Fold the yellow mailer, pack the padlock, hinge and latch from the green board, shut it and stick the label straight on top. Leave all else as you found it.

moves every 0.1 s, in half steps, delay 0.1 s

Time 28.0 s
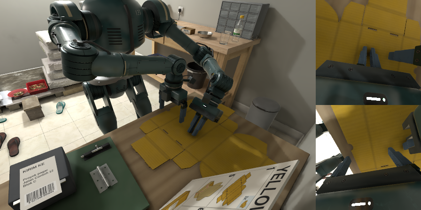C536 R520613386501600498563497423110e453543353 L536614361456581462436502577011e562573457

R502524500
R500512500
R500508498
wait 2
R502504498498500498500
R504500496496500496500
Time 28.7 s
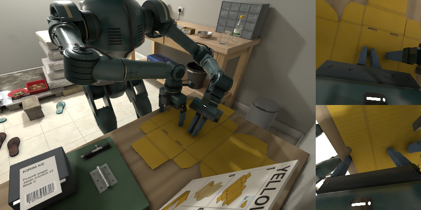C536 R520616386502600498563497423110e454546353 L536614361456581462436502577011e562573457

R508500490
R512500484
R510500488
R508498490
R508494490
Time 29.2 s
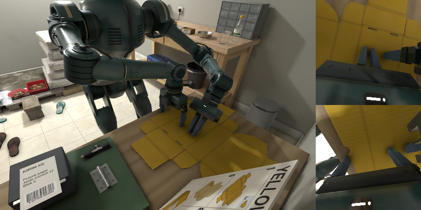C536 R521616385502600497563496423110e454546354 L536614361456581462436502577011e562573457

R506492492
R502496498
R496502504
R496504506
R498506502
